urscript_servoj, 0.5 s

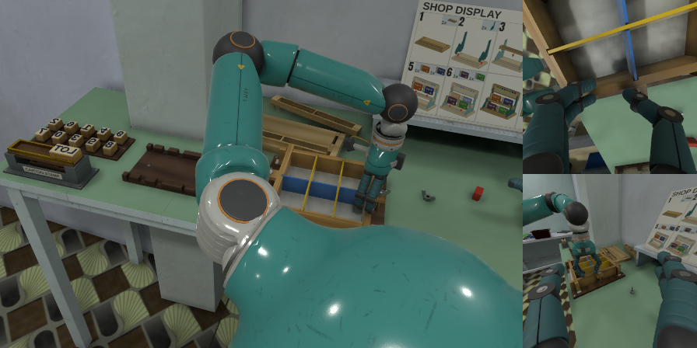R joints 36 46 19 124 108 -64 61, 455 -165 248, 35 93 -7, 94 -35 -1, 126, tips 0 -75 146, 12 74 147, -12 74 147. L joints 121 57 -90 112 -76 77 69, 438 88 80, 0 0 -100, 99 -17 0, 37, tips 0 27 145, 12 -27 146, -12 -27 146. Torso joints 421. Base. Camera -292 58 691, 72 29 -63, 40 -91 5
servoj([0.6339, 0.7969, 0.3318, 2.1588, 1.8802, -1.1128, 1.0665]) # right
rq_move(0) # right
set_thumb([0.000, -0.075, 0.146]) # right
set_index([0.012, 0.074, 0.147]) # right
set_middle([-0.012, 0.074, 0.147]) # right
servoj([2.1202, 1.0002, -1.5734, 1.9608, -1.3345, 1.3460, 1.1997]) # left
rq_move(181) # left
set_thumb([0.000, 0.027, 0.145]) # left
set_index([0.012, -0.027, 0.146]) # left
set_middle([-0.012, -0.027, 0.146]) # left
set_torso([0.421])
set_base([0.000, 0.000, 0.0000])

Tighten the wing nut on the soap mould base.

servoj([2.1320, 1.0054, -1.5586, 1.8960, -1.3039, 1.3888, 1.1343]) # left
rq_move(179) # left
set_thumb([0.000, 0.028, 0.145]) # left
set_base([0.000, 0.000, -0.0002])
